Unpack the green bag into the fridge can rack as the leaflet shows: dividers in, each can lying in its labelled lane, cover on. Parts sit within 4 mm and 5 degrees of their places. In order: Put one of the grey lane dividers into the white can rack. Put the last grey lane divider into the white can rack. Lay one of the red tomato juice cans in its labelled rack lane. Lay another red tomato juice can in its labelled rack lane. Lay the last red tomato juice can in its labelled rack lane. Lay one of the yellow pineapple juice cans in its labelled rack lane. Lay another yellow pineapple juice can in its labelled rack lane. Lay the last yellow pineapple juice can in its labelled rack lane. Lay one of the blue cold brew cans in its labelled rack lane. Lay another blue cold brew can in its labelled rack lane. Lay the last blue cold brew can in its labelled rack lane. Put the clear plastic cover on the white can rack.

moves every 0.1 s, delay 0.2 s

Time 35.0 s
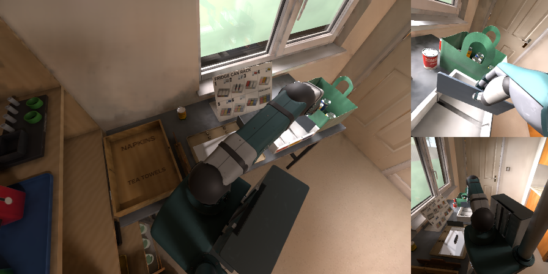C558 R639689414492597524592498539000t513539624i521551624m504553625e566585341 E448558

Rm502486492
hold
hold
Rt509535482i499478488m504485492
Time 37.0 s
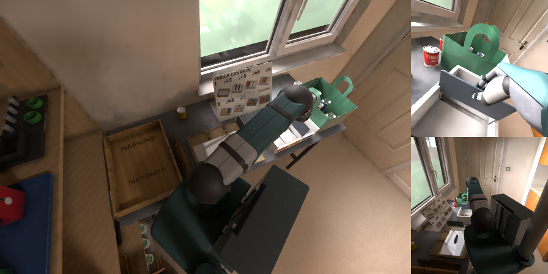C558 R637696413498595531592490538000t513539624i520551625m502552625e566588342 E448558

R500515499
R501516500
R500518499
R500517499
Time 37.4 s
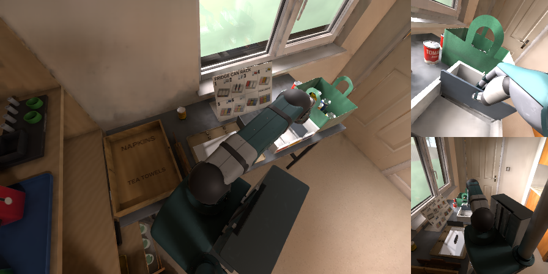C558 R636702413497595530592491538000t513539624i520551625m502552625e567592342 E448558

R500516499
R500510500
hold
hold
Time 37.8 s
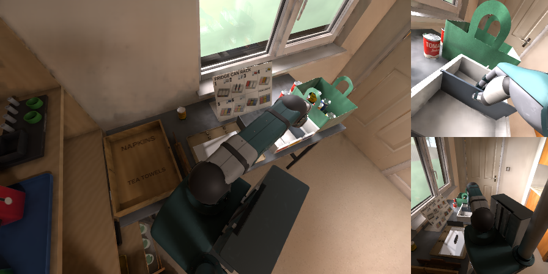C558 R636709413497595530592491538000t513539624i520551625m502552625e567598343 E448558

hold
R501500499500500500500t505519493i500488495m503492496
Rt500499500i500499500m500499500
Rt500498500i500502500m499502500
Rt500496500i499504500m498504500
Rt500491500i500511500m499514501
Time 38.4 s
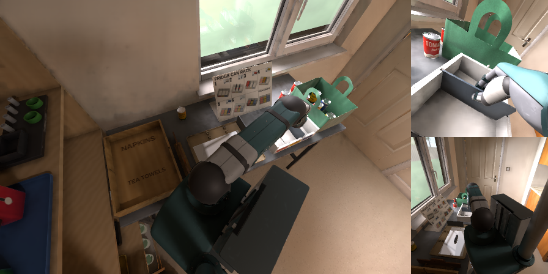C558 R637710413497595530592491538000t514537624i521552625m502553625e567600343 E448558

Rt501491500i500512500m501511500
Rt501495500i501508500
Rm503501499
Rt501501500
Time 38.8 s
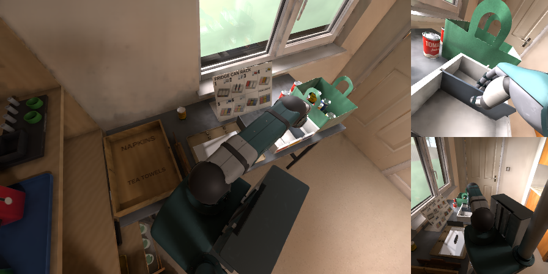C558 R637710413497595530592491538020t514529624i520563625m502564626e567599343 E448558

hold
R500493500t501496500i500505500m500505500
R500482500
R494472499t500494500i500506500m500506500
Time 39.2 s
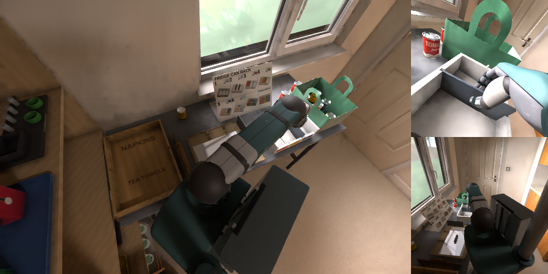C558 R637710413497595530592491538021t515529624i521564625m504565625e567599343 E448558

R483466498501500501500
R470466496502500502500
R458471495503501503500
R450476494504500503500
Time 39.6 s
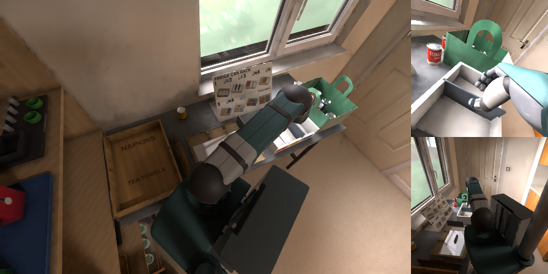C558 R632697413497595531592490538033t515523624i521571625m504571625e565588342 E448558

R447480494504500503500
R446483495504500504500
R445487495504499504500
R444492495504499504500
